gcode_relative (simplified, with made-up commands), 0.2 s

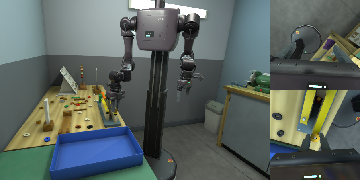R 391 -147 883, 0 0 -100, -91 42 0, 27. L 221 241 970, 0 0 -100, 93 -36 0, 110. Base. Camera 1185 283 1252, -90 -35 -26, -37 93 5

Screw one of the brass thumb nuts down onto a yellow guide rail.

T1 G91 G1 X-0.7 Y-0.2 Z-0.1 A-0.1 B0.1 C-16.7 S37.8
T2 G91 G1 X0.0 Y0.3 Z-0.1
